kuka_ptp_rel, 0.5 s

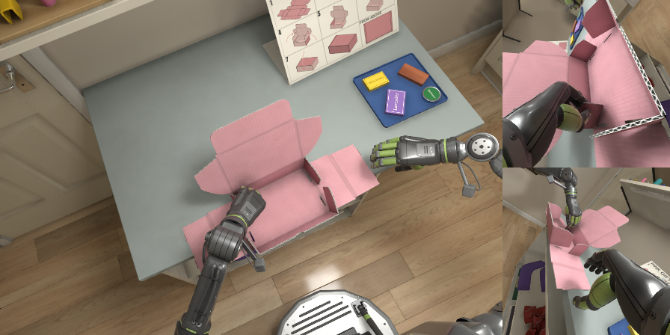R joints 9 69 -18 100 124 -46 -74, 446 -295 923, 29 34 -89, 40 80 44, 64, tips 15 7 125, 21 87 125, 4 87 125, -13 87 121, -28 89 109. L joints 34 31 -40 108 41 -64 -28, 515 92 895, 44 10 -89, -37 93 -8, 0, tips 16 -48 119, 19 -60 125, 4 -56 124, -12 -53 121, -27 -56 109. Torso joints 440. Base. Camera 215 115 1867, 38 -8 -92, -40 -91 -9

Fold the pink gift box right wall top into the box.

R: PTP_REL {A1 -23.56, A2 -17.80, A3 20.44, A4 -4.50, A5 14.30, A6 -6.57, A7 -30.68}
R: GRIP(65.0)
L: PTP_REL {A1 0.03, A2 0.04, A3 0.04, A4 0.05, A5 0.07, A6 -0.05, A7 0.00}
